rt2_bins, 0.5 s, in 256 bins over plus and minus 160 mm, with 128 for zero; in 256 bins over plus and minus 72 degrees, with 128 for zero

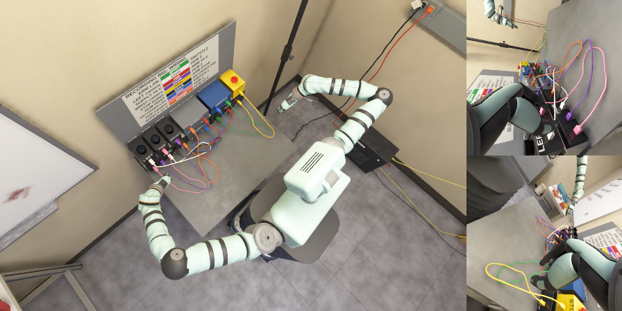R 360 -336 238, 20 -5 -98, 23 97 0, 13, tips 13 21 104, 13 57 105, 6 37 62. L 548 314 189, 54 -2 -84, 0 100 -2, 13, tips 12 -21 105, 13 -57 105, 6 -36 62. Base. Camera 161 348 1304, 19 -29 -94, -74 -67 6

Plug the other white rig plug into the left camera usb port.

0 128 128 128 128 128 128 216 128 128 128 128 128 128 128 128 128 84 138 138 129 131 134 216 128 128 128 128 128 128 128 128 128 128 128 128
